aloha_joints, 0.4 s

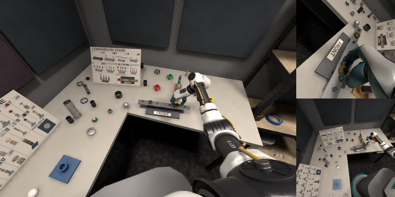R joints 31 30 65 61 -90 -75, 504 -379 84, -1 -1 -100, 42 91 -1, 21, tips 15 27 124, 23 64 125, 6 64 125, -10 40 60, -21 40 54. Torso joints 435. Base. Head -18 48. Camera 68 -29 736, 63 -20 -75, -31 -95 0
[0.550, 0.522, 1.127, 1.061, -1.566, -1.303, 0.22, 0.015, 0.027, 0.124, 0.023, 0.064, 0.125, 0.006, 0.064, 0.125, -0.010, 0.040, 0.060, -0.021, 0.040, 0.054, 0.435, 0.000, 0.000, 0.000, -0.315, 0.839]

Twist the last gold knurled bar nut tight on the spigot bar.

[0.230, 0.514, 1.560, 0.717, -1.180, -0.340, 0.06, 0.017, 0.043, 0.120, 0.022, 0.056, 0.122, 0.005, 0.056, 0.122, -0.010, 0.041, 0.057, -0.021, 0.041, 0.052, 0.435, 0.000, 0.000, 0.000, -0.314, 0.839]
